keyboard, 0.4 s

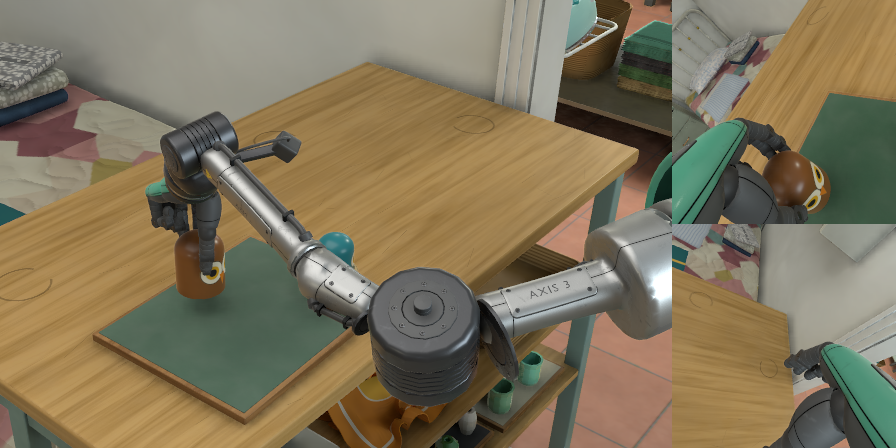R 313 398 1335, 0 100 0, -44 0 90, 96, tips 15 -12 123, 21 106 124, 4 106 125, -13 107 122, -28 104 102. L -152 654 1019, 0 100 0, 35 0 -94, 53, tips 15 -15 124, 24 -83 125, 6 -82 125, -10 -40 59, -21 -40 53. Camera 753, 1 52 86, 100 -3 0

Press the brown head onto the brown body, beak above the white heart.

L> d42 r25 w6 q16 x15 middle 0 -1 1 ring -1 -2 -2 little 0 -1 -1
